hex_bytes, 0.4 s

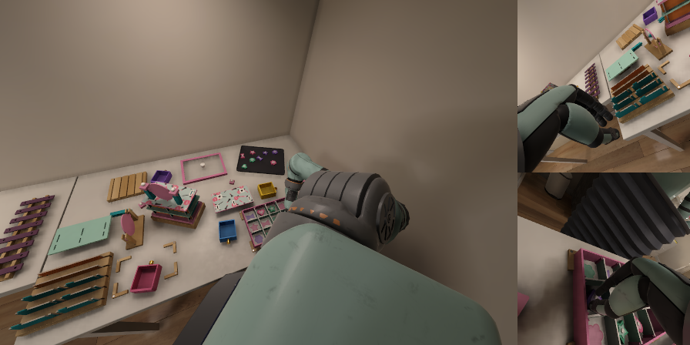R 147 612 335, 0 100 0, -32 0 -95, 3, tips 13 27 105, 14 50 106, 6 37 56. L -467 442 -76, 0 100 0, 59 0 -80, 14, tips 13 -26 105, 17 -52 106, 3 -52 106. Base. Head -59 46. Camera 638, 4 75 67, 100 -5 0

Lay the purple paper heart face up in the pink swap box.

802805815800800800EA47F578F80B7E687F80D7F880C826800800800800800800D34800800800800800800800800800800800800800800
